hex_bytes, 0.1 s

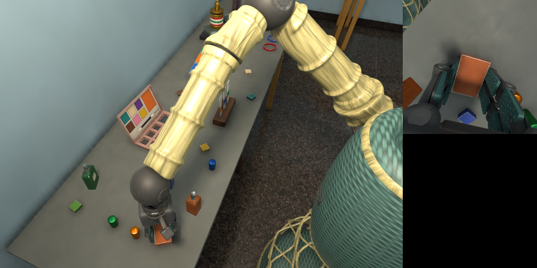R -114 765 338, 0 100 1, -98 0 -18, 45. Camera 795, 0 74 67, 100 0 0

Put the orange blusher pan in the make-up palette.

7AA84A7457FF8007C6A24
